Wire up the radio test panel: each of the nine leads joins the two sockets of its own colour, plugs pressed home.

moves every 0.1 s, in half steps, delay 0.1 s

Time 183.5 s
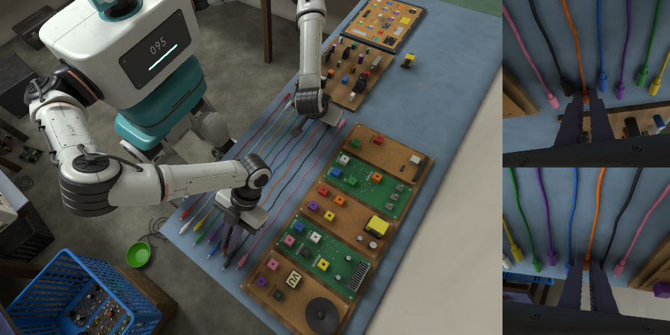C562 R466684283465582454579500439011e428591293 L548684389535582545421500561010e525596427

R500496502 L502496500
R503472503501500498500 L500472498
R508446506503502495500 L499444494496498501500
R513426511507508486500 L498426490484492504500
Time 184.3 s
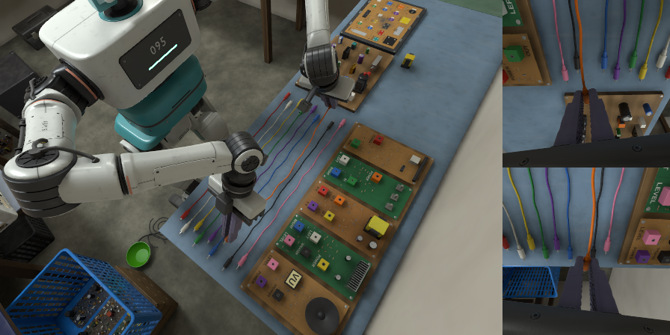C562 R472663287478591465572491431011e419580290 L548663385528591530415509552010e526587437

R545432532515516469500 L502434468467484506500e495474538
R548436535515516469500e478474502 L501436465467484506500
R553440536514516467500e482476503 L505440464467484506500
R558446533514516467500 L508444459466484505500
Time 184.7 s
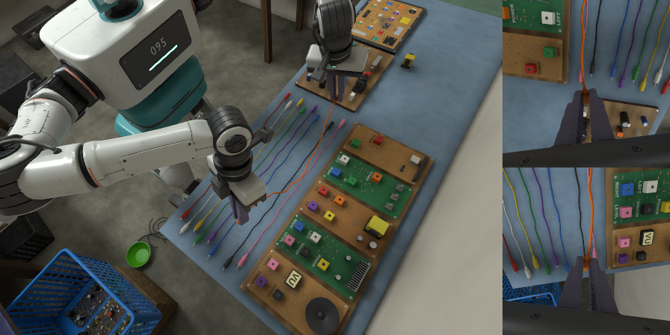C562 R482648295497597477560484422011e413575289 L548648378521597509409516538010e525581446

R562450532515516469500 L511450456466484505500
R568454530515516469500 L518454450465484507500
R573458529514516467500 L523458445465484507500
R577466526514516467500 L526466442467484506500
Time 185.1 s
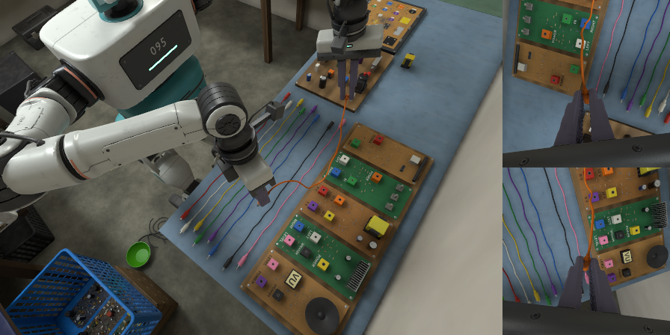C562 R496637301518598487545480413011e412572289 L551637368517598485404519521010e525580451

R580472521514516467500 L529472437466484505500
R583478518514514467500 L535478433464484505500
R584482516514514467500 L540480432464484505500
R588486513514516467500 L542486429465484507500
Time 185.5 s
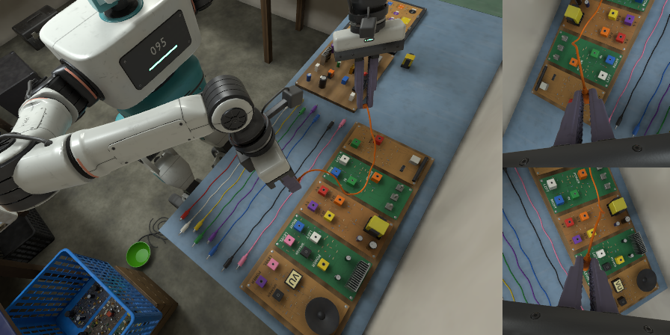C562 R513632306539592494530481407011e414574290 L558631354516592463402518504010e525583450

R589492510514516467500e520512505 L543492427466484505500
R589498510514516467500 L548500428466484505500
R587506509514516467500 L546504428464484505500
R585520509514516465500 L542520431464484505500
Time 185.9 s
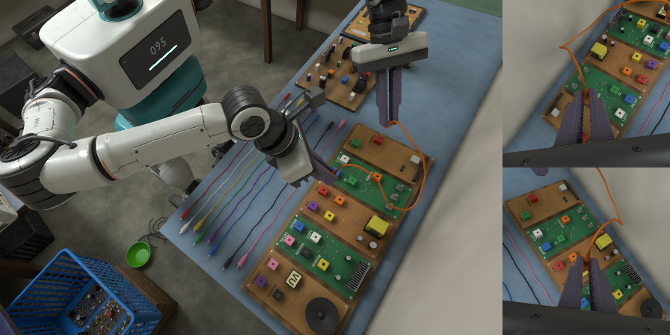C562 R533630309559580498514487402010e419577291 L568630338517580443401513488010e527588445

R577536509514516465500 L538536439466482505500
R550558510514516467500 L523560459466482505500e507550519
R519580510513516470500 L506578482466484505500e508552539
R499594511509510477500 L494594500474490503500
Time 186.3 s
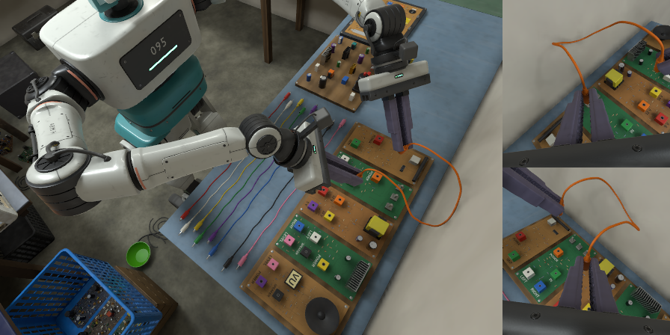C562 R547640311577564497500496400010e424584291 L575640327523564427404504473010e528598444

R491598513507504488500 L489600505486496502500
R491590506503502495500 L489590507494498501500
R493572504e505552497 L491572506
R495552503e502532500 L495552505
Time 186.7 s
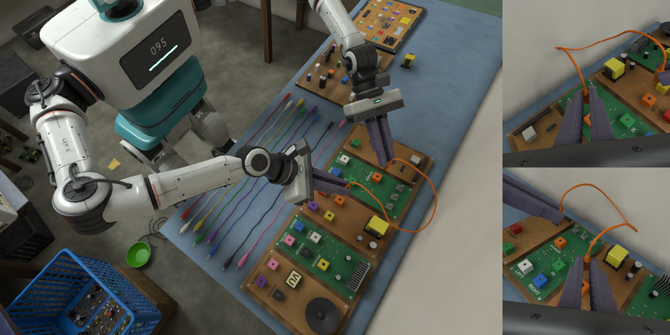C562 R545660313582557497496500400010e423599288 L573660328525557422405500470010e529608450

R497536503e504526501 L497538503
R498520500e502518500 L498520500
Re502502501
hold
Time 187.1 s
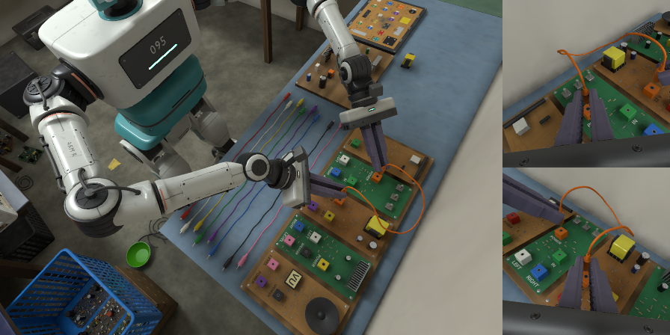C562 R544666313582557497496500400010e423605288 L572666329525557422405500470010e529611450

hold
hold
hold
hold
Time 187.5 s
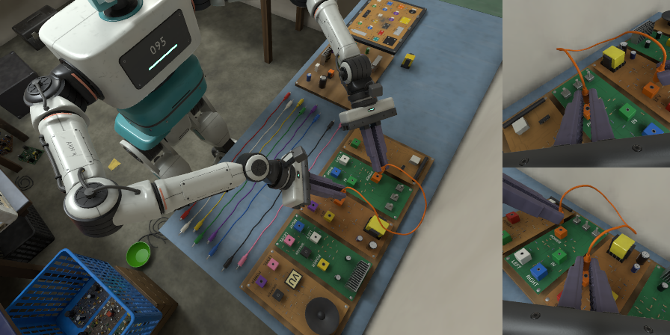C562 R544666313582557497496500400010e423604288 L572666329525557422405500470010e529612450

hold
hold
hold
R499510496 L500510502
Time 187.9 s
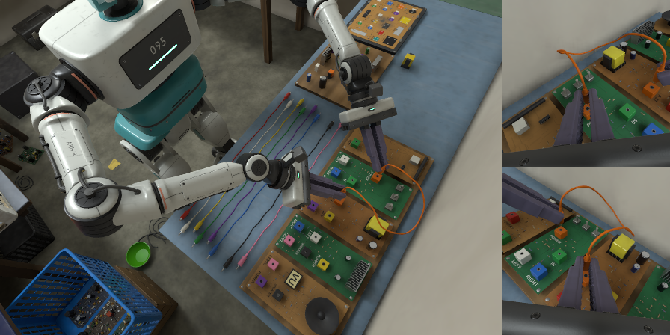C562 R544666313582558497496500400010e423604288 L572666329525557422405500470010e529612450

R499520494 L502520501
R500520494 L502520501
R501514498 L502512500
R500512500 L500510500
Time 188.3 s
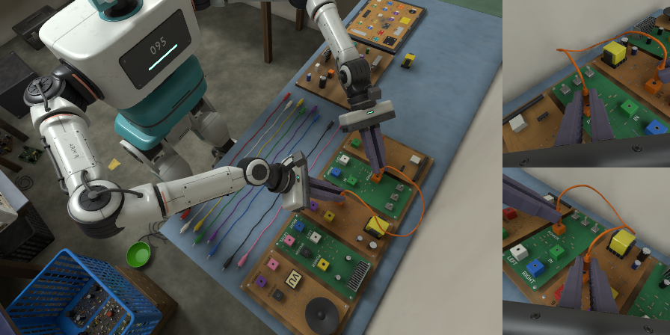C562 R544670312582557497496500400010e423607287 L572670329525557422405500470010e529613450

R498514500 L500514500
R498518500500502502500 L499520502502500501500
R496528501501502506500 L499528504507500502500
R494540501502500508500e512502507 L497542505509500502500
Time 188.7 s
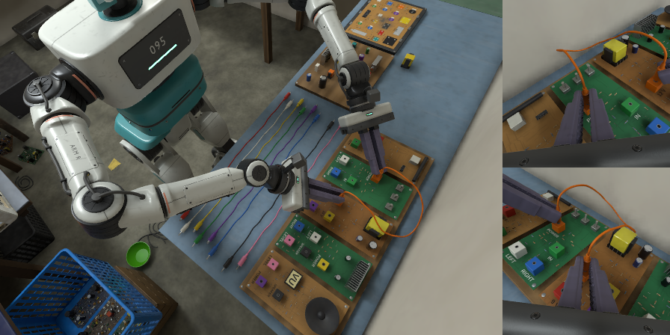C562 R544672312582557496495500400010e423609288 L573671329525557422405500470010e528614449

R492552500501500510500 L498552507509500504500
R492552500 L498548507
R492542502
R494528501502500508500 L497530505509500504500
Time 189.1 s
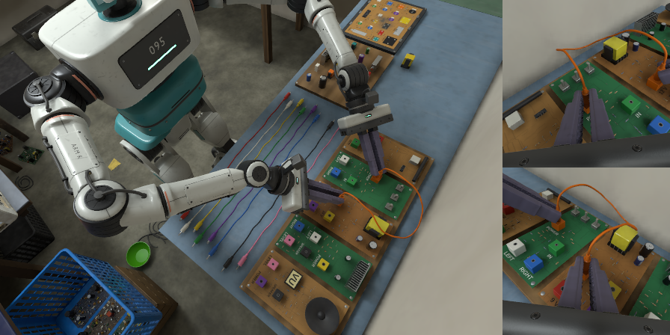C562 R544673312582557496496499400011e424610288 L573673329525556421405500469010e528616449

R496514501501500506500 L499516502505500503500
R498502500501500504500 L499504502
R500494500500500502500 L500496500502500501500
R500492500 L500494500
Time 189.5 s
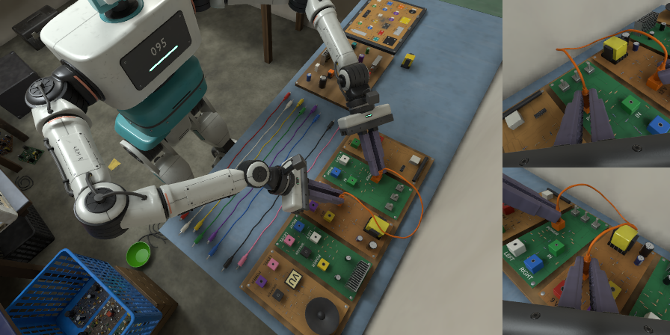C562 R544673312582557496496500400011e424610288 L573673329525557422405500469010e528616449

hold
hold
R498492500500500498510 L498494500500500498510
R498492500500500498508 L498494500498500499508
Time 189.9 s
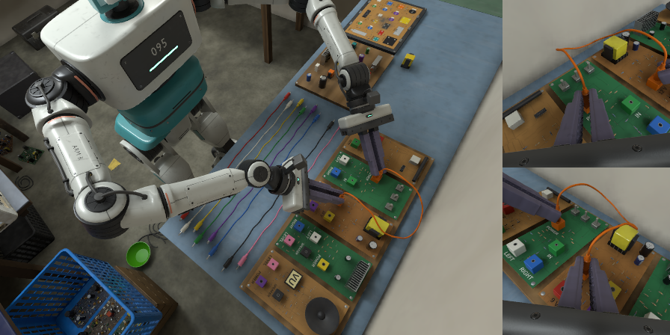C562 R544673312581558496495500400011e424609288 L573673329525558422405500469010e528615449

hold
hold
R498496500
hold
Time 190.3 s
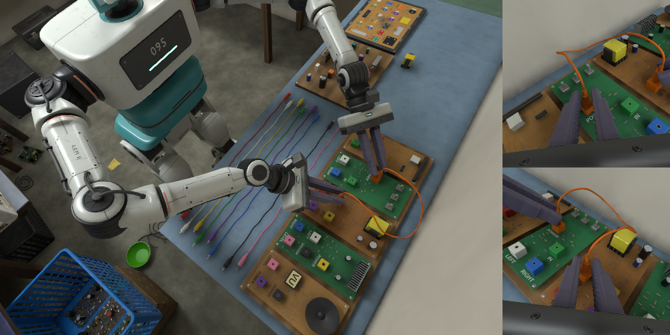C562 R544671312582557496496499400019e423609288 L572671329525557422405500469018e528615449

R490496501 L499496511
R471476501500498502500 L492478527502502500500
R455460501498496509500 L484462541510504499500e503462534
R442454500490490519500e475406492 L478456551522510496500
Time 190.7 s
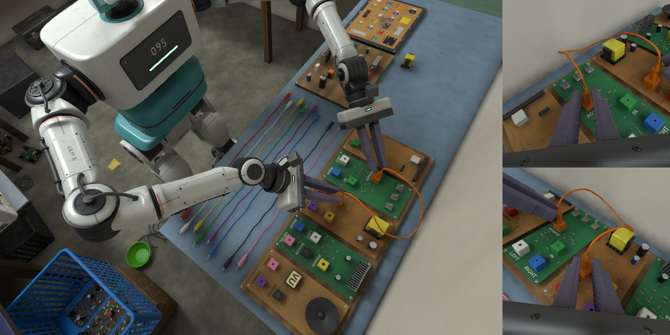C562 R540668312581558497496499400019e421607286 L571669333525558422405501470018e529614453

R437450497486486526500e478390502 L477456555530514495500
R437448495487486530500 L475462556532516496500
R436450494488486532500 L472466553534516495500
R434452492486484533500 L471468549534516495500
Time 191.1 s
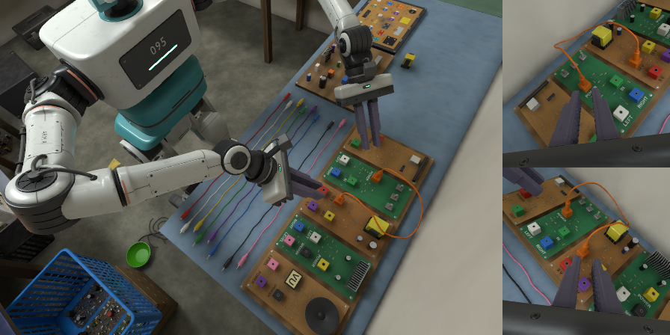C562 R527657311569572498506490401019e415587285 L566659344520572434402509481018e528603459

R432458491486484533500 L467474550534516495500
R428466492488484532500 L464482555533516494500
R423476491488484532500 L465488556533514494500
R419484492486484533500 L463494559534514495500
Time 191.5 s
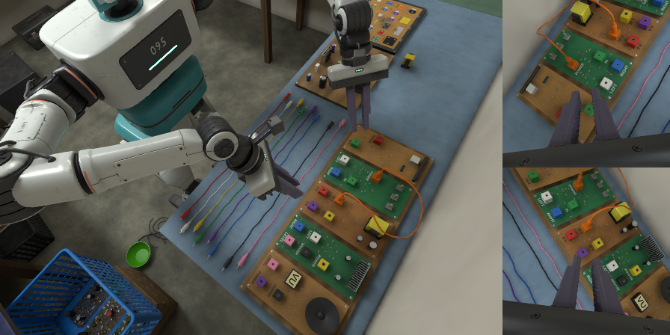C562 R512649309552586497521483404019e409576286 L559654356517586452402517496018e527595461

R419492490486484533500 L461498559534516495500
R420498487486484533500e483476506 L461502559532516496500
R420504487488486532500 L461504559532516496500
R420506487487486530500 L462508561534514495500e495476497
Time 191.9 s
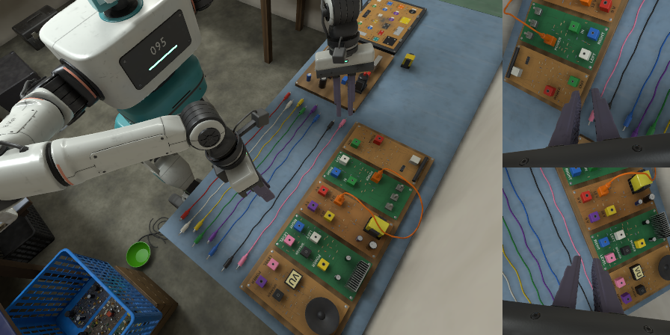C562 R494647307531595492537480409019e404571287 L551654369516595472403520512018e526590462

R420510487485484531500 L461510559533514494500e495476497
R418512488485484531500 L461510559533516494500e496480493
R421516489485486531500 L463512559534516495500
R425520488488486532500 L463516557534514495500
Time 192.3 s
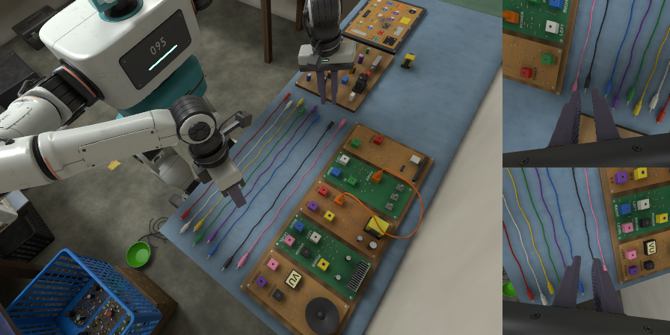C562 R477649304511598484551480416019e401568288 L542656382519598494406520528018e525586462

R427526490488486532500 L464522555531514494500
R430532491485486531500 L466526552531514494500
R433540490485486531500 L467530550534514495500
R438546491487486530500 L471536547534514495500
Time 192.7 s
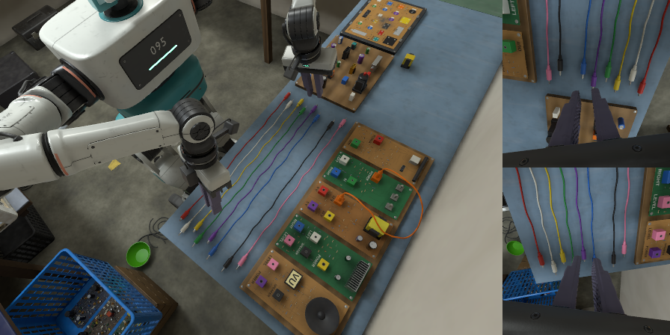C562 R461655302491596474564485425019e402567288 L534660394524596515411515542018e525584458

R444554492487484530500e538508511 L474540542532516496500
R450558492487484530500e551520512 L474544537532516496500
R460560496487486528500e552542501 L479546530531514494500
R470556495489488523500e549550500 L485542522528512495500
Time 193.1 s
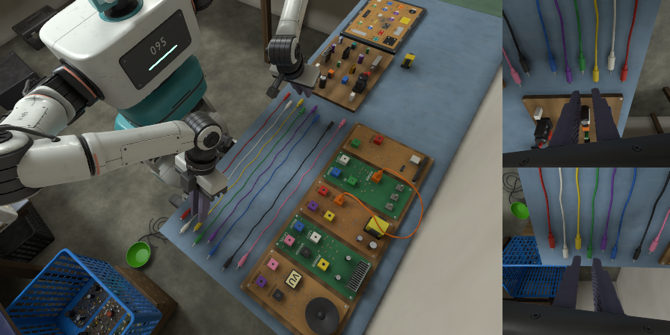C562 R449667300474589462575494434019e410570290 L529669403530589535417506555018e526585450

R481548497492492518500 L491536515520508497500
R487536499493494512500 L494528510514506498500
R492522500496496507500 L495518505508504498500
hold
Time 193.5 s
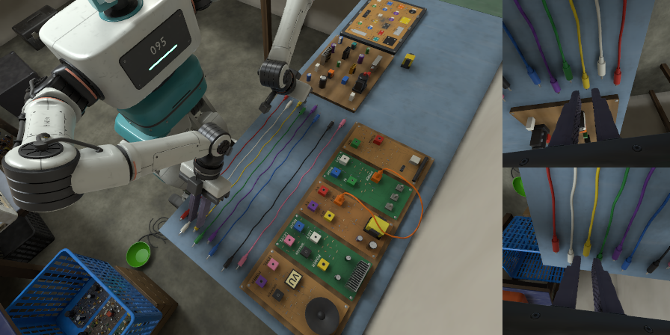C562 R445677300465582455579500439019e420578291 L527677406535582545420500561018e527589440

R500502500
hold
hold
R500518500 L500518502
R500534500e506532492 L502536501500500502500
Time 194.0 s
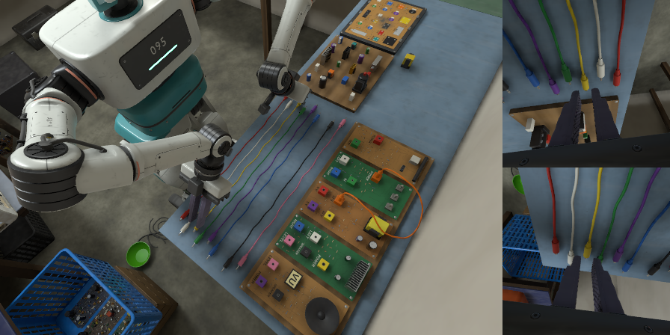C562 R445677300465582454579500439019e421579291 L526677406535582545421500561018e527590439

R500534500e503538489 L502536501e501514489
R500524498e502530491 L500524500
R500512500 L498512500
hold
